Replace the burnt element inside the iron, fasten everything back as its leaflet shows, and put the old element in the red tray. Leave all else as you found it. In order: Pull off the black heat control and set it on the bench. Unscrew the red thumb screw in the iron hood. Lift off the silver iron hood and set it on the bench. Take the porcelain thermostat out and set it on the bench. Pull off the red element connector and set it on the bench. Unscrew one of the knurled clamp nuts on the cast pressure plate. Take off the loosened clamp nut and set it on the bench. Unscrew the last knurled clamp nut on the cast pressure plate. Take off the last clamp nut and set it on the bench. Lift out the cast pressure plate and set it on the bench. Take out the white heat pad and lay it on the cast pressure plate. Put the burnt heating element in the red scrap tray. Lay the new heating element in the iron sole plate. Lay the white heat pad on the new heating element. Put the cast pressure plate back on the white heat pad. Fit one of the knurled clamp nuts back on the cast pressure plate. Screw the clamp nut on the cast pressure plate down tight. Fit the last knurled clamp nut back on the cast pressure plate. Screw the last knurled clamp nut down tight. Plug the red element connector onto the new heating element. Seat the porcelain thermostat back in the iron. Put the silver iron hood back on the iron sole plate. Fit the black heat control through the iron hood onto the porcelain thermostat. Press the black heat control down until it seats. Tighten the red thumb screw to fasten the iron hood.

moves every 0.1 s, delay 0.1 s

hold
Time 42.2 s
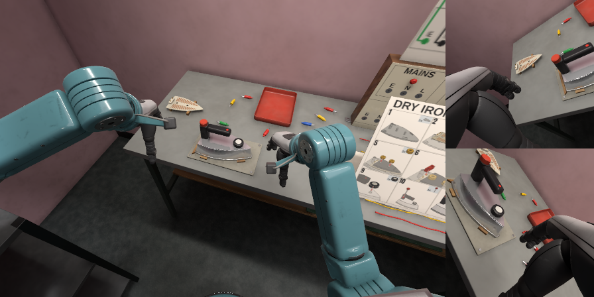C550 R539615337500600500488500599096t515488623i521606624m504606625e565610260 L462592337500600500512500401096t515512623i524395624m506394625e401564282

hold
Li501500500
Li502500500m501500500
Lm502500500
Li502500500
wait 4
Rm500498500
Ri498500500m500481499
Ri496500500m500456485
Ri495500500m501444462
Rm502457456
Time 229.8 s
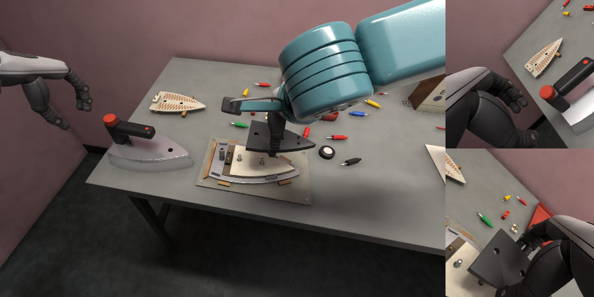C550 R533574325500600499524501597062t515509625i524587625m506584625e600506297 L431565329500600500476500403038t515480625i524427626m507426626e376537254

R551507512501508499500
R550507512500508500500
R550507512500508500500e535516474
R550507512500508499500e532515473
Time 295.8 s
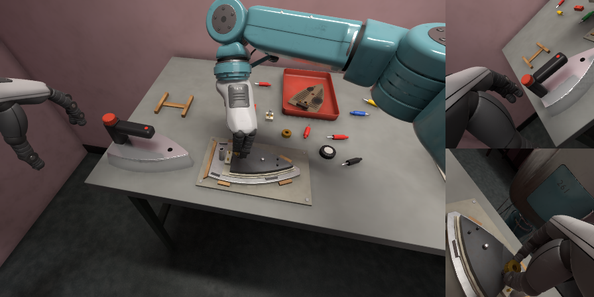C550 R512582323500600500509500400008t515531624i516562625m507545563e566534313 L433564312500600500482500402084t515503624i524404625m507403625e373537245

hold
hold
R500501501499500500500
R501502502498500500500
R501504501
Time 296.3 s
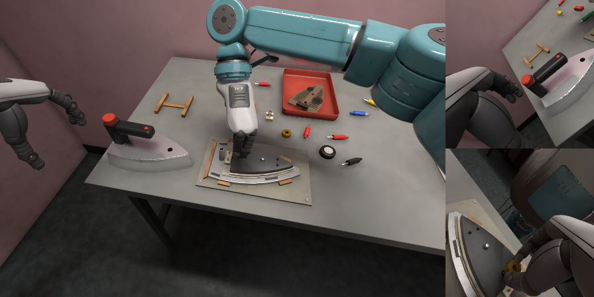C550 R512583324500600499509499400008t515531624i516562625m507545563e565534313 L433564312500600500482500402084t515503624i524404625m507403625e373537245

R500505500
R500506500
R500506500
R500506500
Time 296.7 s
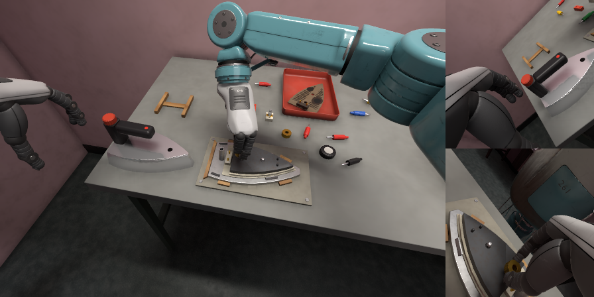C550 R512585324500600498509498400008t515531624i516562625m507545563e565536313 L433564312500600500482500402084t515503624i524404625m507403625e373537245

R500506500
R500500500t503515496
hold
hold
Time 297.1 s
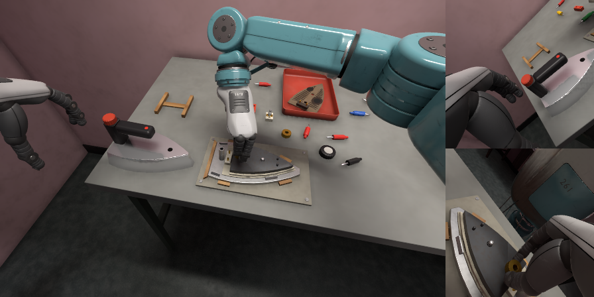C550 R512586324500600498509498400007t515531624i515563625m507545563e565536313 L433564312500600500482500402084t515503624i524404625m507403625e373537245

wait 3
R500501500501502500500
R500501500502508500500
R501501500501526500500
R501501501501545500500e540502496
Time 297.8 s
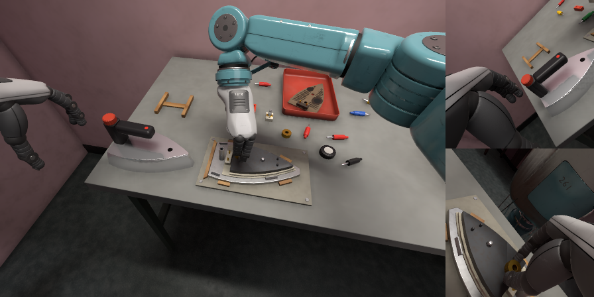C550 R512586324500600500500500400008t516531624i515563625m507545563e570537313 L433564312500600500482500402084t515503624i524404625m507403625e373537245

R501501501500554500500
R501501501500557501500e553499487
R501501501500557501500
R501501501500557501500e547491481
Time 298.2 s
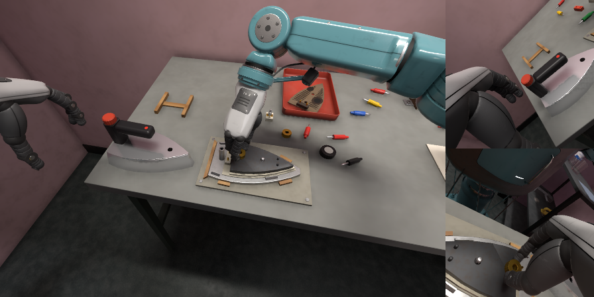C550 R512586324500600501430501429007t516532624i515563625m507545563e590536308 L433564312500600500482500402084t515503624i524404625m507403625e373537245

R501501501500554501500
R501501501500550501500e528479484
R501501501500546500500
R501501501500542500500
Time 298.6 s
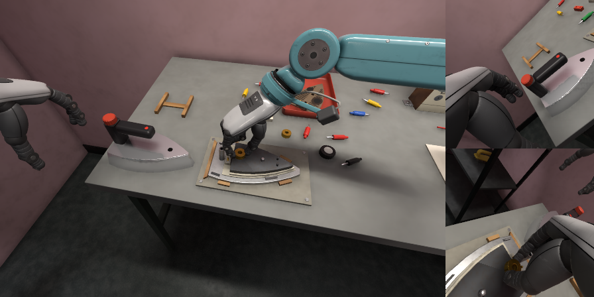C550 R512586324501600501400501496007t517532624i515563625m507545563e603528302 L433564312500600500482500402084t515503624i524404625m507403625e373537245

R501501501500540501500
R501501500500540500500e501496499
R501501500500542500500
R501501501500545500500
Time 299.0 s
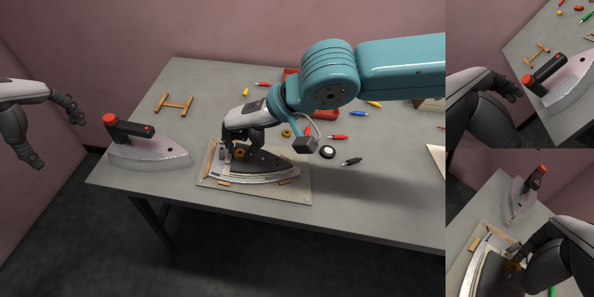C550 R512586323501600500415501552007t517532624i515563625m507545563e603525301 L433564312500600500482500402084t515503624i524404625m507403625e373537245

R501501501501550500500
R501501501501554500500e461497518
R501501501501557500500t499514495
R501501501500557499500
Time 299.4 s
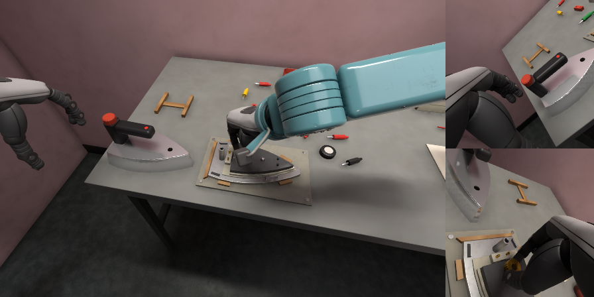C550 R512586324500600500472500596007t517531624i516563625m507545563e589525308 L433565312500600500482500402084t515503624i524404625m507403625e373537245

R500501501500557499500e445498515
R500501500500557499500e444480507
R501501500500557499500e448476501
R501501500500556499500e452477496
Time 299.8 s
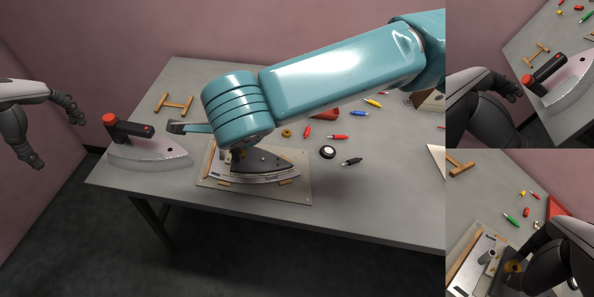C550 R512586324500600500552501585008t515530624i516562625m507545563e566519311 L433564312500600500482500402084t515503624i524404625m507403625e373537245

R501501500500556499500e459478493
R501500500500551500500e467484493
R500500499500531500500
R500500500500511500500
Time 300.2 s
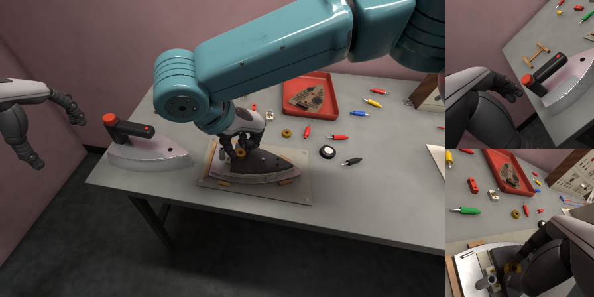C550 R512586324500600500596500526008t515530624i516562625m507545563e553513308 L433564312500600500482500402084t515503624i524404625m507403625e373537245

Rt502517495
hold
Rt502516496
Rt501508498i501493498
Rt500499500i500501500
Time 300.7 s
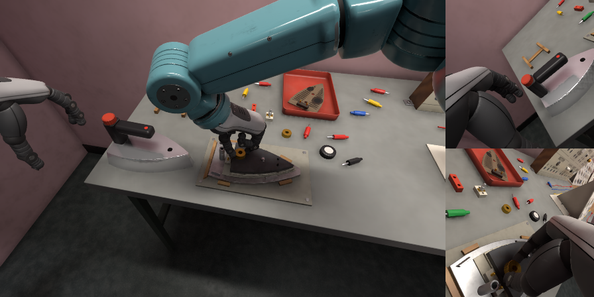C550 R512586324500600500597500523009t515530624i516562625m507545563e553513308 L433564312500600500482500402084t515503624i524404625m507403625e373537245

R500500499500499500500
R500499500500497500500t500498500i500501500
R500498500500482500500t500498500i500502500
R500499500500462500500t500497500i500503500
R500499500500448500500e525486497
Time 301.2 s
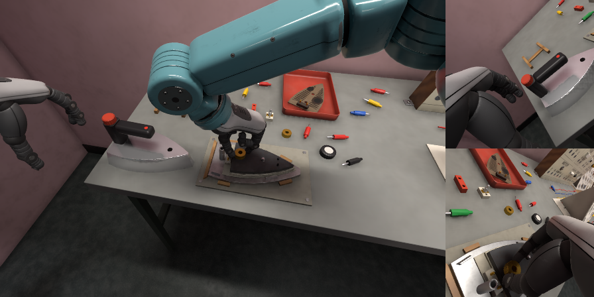C550 R512585324500600500592500540012t515527624i516564625m507545563e556511308 L433564312500600500482500402084t515503624i524404625m507403625e373537245

R500499500500444500500i500502500m500500501
R500500500500444500500m500499505e538488495
R501501500500444500500i499501500m500498507
R501500500500444501500m500499507e552497491
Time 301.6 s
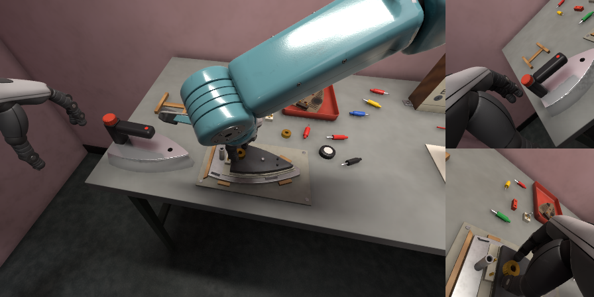C550 R512586324501600500534500594015t515525624i516567625m507544566e572507307 L433564312500600500482500402084t515503624i524404625m507403625e373537245

R500499499500444501500m499500506
R500499499500444500500i500501500m499501504e553505486
R501501500499444500500m500500502
R501501501499451500500m500500502e534499485
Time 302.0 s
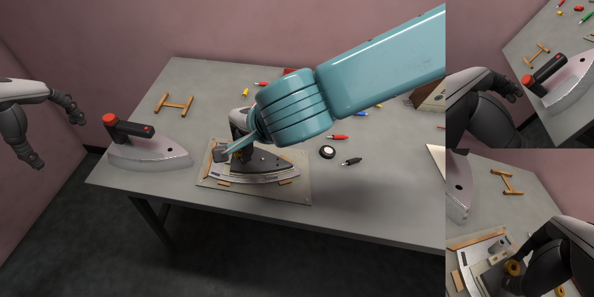C550 R512586323501600500463500593015t515525624i515568625m506543572e588508303 L433564312500600500482500402084t515503624i524404625m507403625e373537245

R501500502500462501500e516491488
R500499502499469501500
R500499501499472501500m500501501
R499500501500472500500e507512502
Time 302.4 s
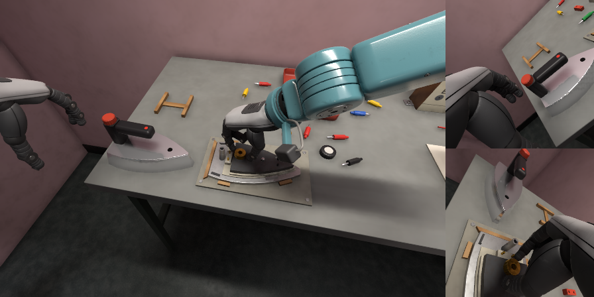C550 R512585323501600500414501550016t515525624i515569625m506543574e597505298 L433564312500600500482500402084t515503624i524404625m507403625e373537245

R499500502501471500500e514532507
R500501501500471500500
R501500500500470500500
R500500499500464500500
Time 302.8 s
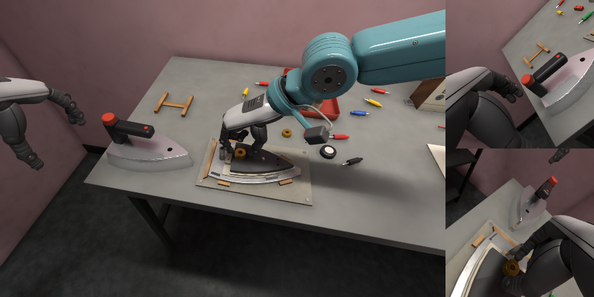C550 R512585323501600500401500512016t515525624i515569625m506544574e601517301 L433564312500600500482500402084t515503624i524404625m507403625e373537245

R500500500500456500500
R500501500500450500500e474525517
R500500500500446500500
R499500499500444500500e455511518
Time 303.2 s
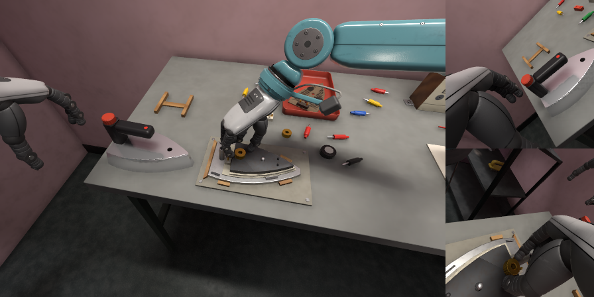C550 R512585324500600500409500458016t515525624i515569625m506544574e595527305 L433564312500600500482500402084t515503624i524404625m507403625e373537245

R499501500500443500500
R500501501500443499500e447503512
R500500500501443499500
R500500500501456499500
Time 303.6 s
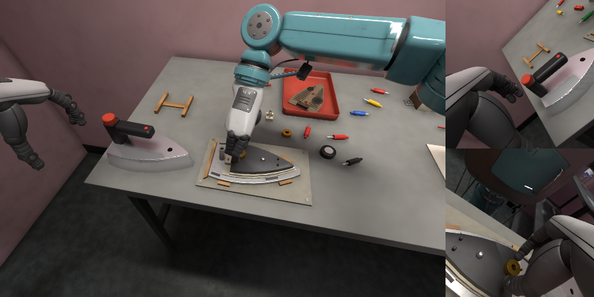C550 R512585324499600499479499402016t515525624i515569625m506544574e571531312 L433564312500600500482500402084t515503624i524404625m507403625e373537245

R500501500501478499500
hold
R500500500501499499500
hold
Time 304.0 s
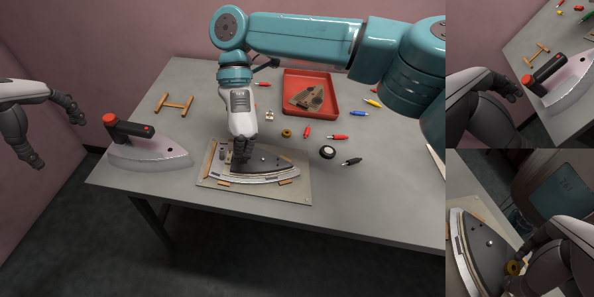C550 R512585324499600499509500400016t515525624i515569625m506544574e566532313 L433564312500600500482500402084t515503624i524404625m507403625e373537245

Rt500503500i500497500
R500502500501500499500t500505500i500495500
R500503500i500495500
R500503500500501499500t500505500i500495500
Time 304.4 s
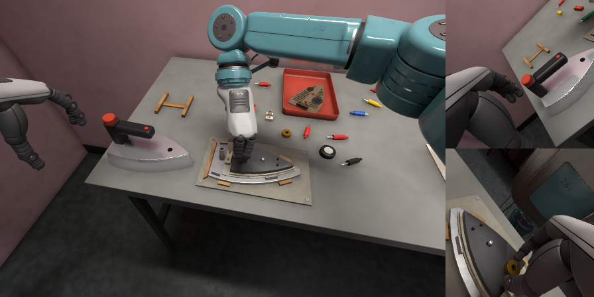C550 R512586324500600500509500400011t515528624i515566626m506544574e565532313 L433564312500600500482500402084t515503624i524404625m507403625e373537245

Rt501500500i500499500
R500501500500502499500t501505498i501494498m500500499
R500500500500506500500t502511496i502488496m500500497e504496500
R500500500500525500500t502516495i503484495
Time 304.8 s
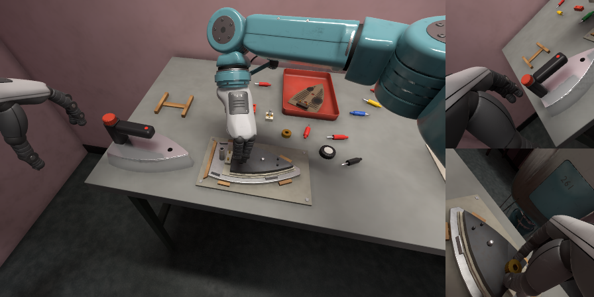C550 R512586324501600500506500400009t515529624i515564625m506544574e566532313 L433564312500600500482500402084t515503624i524404625m507403625e373537245

R500500501500545500500i502486496m500500497
R500500501500555500500m500500497e549497492
R500500501500557500500t502514496m500500497
R500500501500557501500i502485495m500500497e550489484
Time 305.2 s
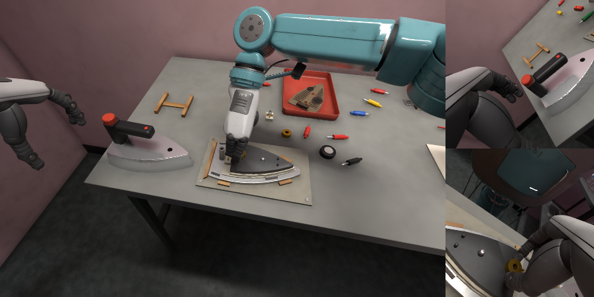C550 R512586323502600500446501416008t515531624i516563625m506544570e584530310 L433564312500600500482500402084t515503624i524404625m507403625e373537245

R501500501500556501500m500500497
R501500501500553501500
R500500501501550501500m500500497e524472483
R500500501501544501500
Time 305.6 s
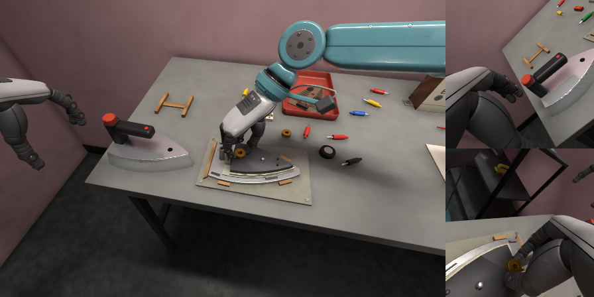C550 R512587324501600499402501479008t516531624i516563625m507544567e599522303 L433564312500600500482500402084t515503624i524404625m507403625e373537245

R501500500500536501500m500500497e501463489
R501500500500530500500
R501500500500529500500e494473493
R501500499500530500500t500514496m500501499e498494498
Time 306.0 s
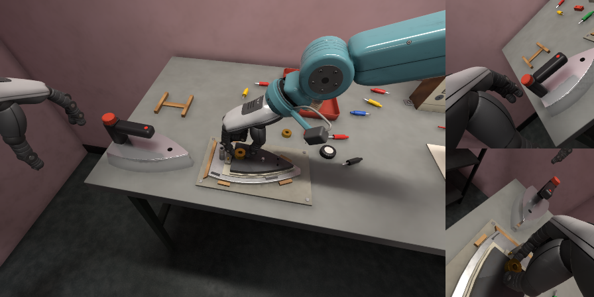C550 R512586323501600499405501530008t516531624i516563625m507544564e598508299 L433564312500600500482500402084t515503624i524404625m507403625e373537245

R500500499499532500500e504513504
R500500500500533500500e502519507 Le500500500
R501500501500537500500
R500500501500546500500
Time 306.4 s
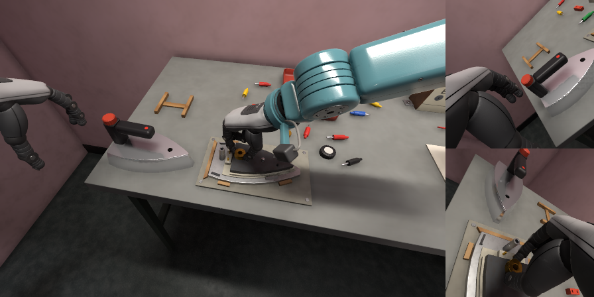C550 R512586323500600499428501569008t515531624i516563625m507545563e598513301 L433564312500600500482500402084t515503624i524404625m507403625e373537245

R500500501500554500500e462499517
R500500500501557500500
R500500500501557500500e444495514
R500500500500557500500
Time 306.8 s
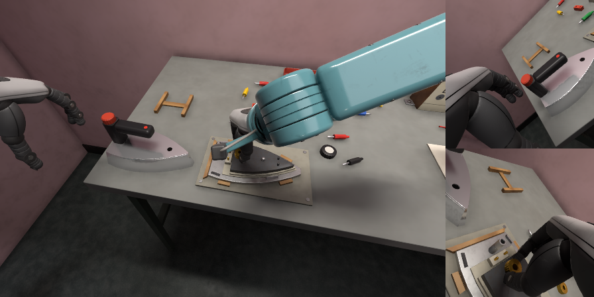C550 R512586323499600499496501600008t515531624i516563625m507545563e579511307 L433563311500600500482500402084t515503624i524404625m507403625e373536245

R500500500500557499500
R500500501500557499500e456509506
R500500500500556499500e460506502
R500500500500556499500e465499498
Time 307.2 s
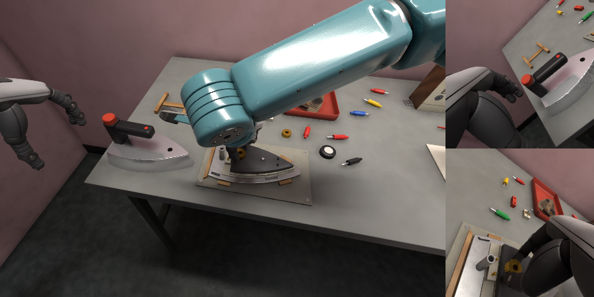C550 R512586324499600500571501570008t514530624i516562625m507545563e560515310 L433564312500600500482500402084t515503624i524404625m507403625e373537245

R500500500500548500500t503515496i502487496e471492495
R500500500501527500500
hold
hold
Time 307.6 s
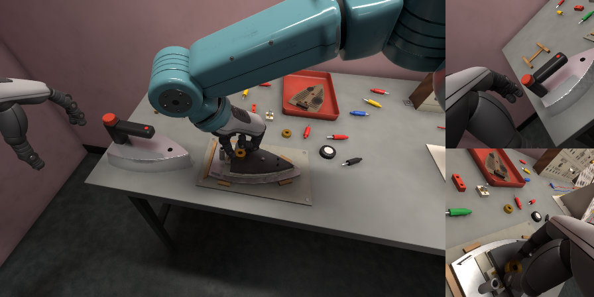C550 R512587324500600501597500522008t515531624i516563625m507545563e553513308 L433564312500600500482500402084t515503624i524404625m507403625e373537245

hold
Rt502509498i501492498
Rt500501500i500498500
R500498500500498500500t500499500i500501500
R500497500500492500500t500499500i500501500
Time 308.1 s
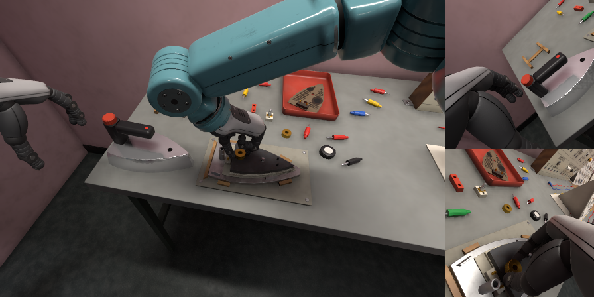C550 R512586324500600501597500524010t515529625i516564626m507545563e553513308 L433564312500600500482500402084t515503624i524404625m507403625e373537245

R500497500500474500500t500498500i500502500e509488497
R500498500499456500500t500498500i500502500
R501499500500446500500t500497500i500503500
R501501500500444500500m500499502e536490497
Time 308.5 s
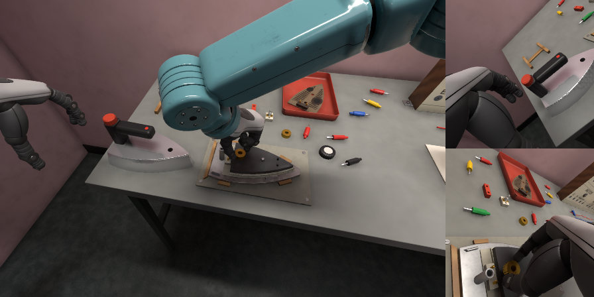C550 R512586324499600500570500571014t515527624i516566626m507545563e560509308 L433565312500600500482500402084t515503624i524404625m507403625e373537245

R500500500500444500500m500499505
R499500500500444500500m500500506e547494493
R500500500500444501500i499500500m500500506
R501500500499444500500m500500506e555505488
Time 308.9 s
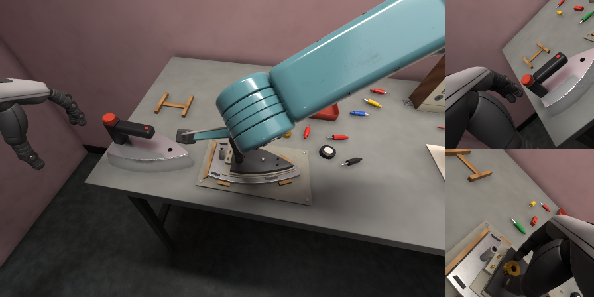C550 R512586324499600500495500600016t515526624i516568626m507544569e580506305 L433564312500600500482500402084t515503624i524404625m507403625e373537245

R501500500499444500500i499500500m500499504e551506485
R500500500500446501500m500499503
R500500501500455501500e523496487
R500499502499466501500
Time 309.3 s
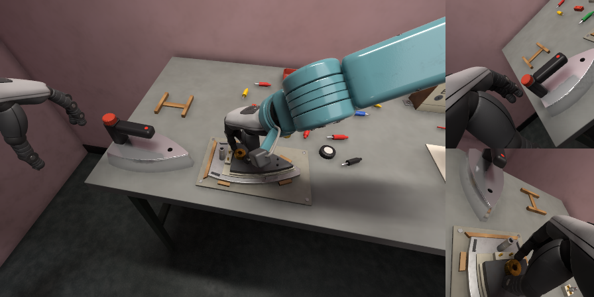C550 R512586323500600499427501569015t515525624i515568626m507543573e596507299 L433564312500600500482500402084t515503624i524404625m507403625e373537245

R500499502499472501500e500489494
R501500501500474500500e504500498
R500500502501473500500e511518503
R500500501500471500500m499501501e514534507
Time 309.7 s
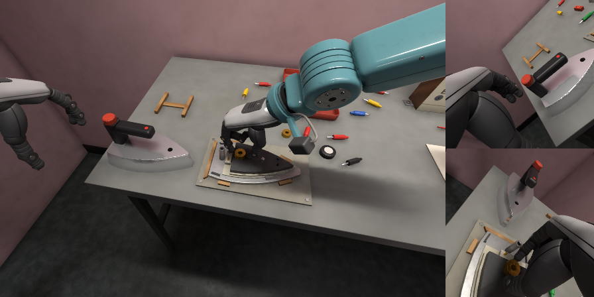C550 R512586324500600499406501535015t515525624i515568626m507543573e598508299 L433565312500600500482500402084t515503624i524404625m507403625e373537245

R500500501500471500500
R500501500500469500500
R500500500500462500500
R500500499500455500500
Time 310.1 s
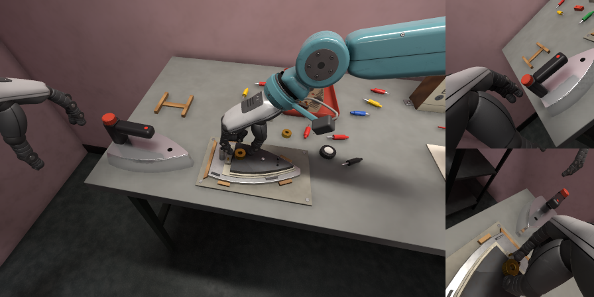C550 R512585324501600499401501489015t515525624i515568626m506544574e600522303 L433564312500600500482500402084t515503624i524404625m507403625e373537245

R500501499500449500500e471523518
R499501500500446500500
R499500500500444500500e452510518
R500500500500443500500
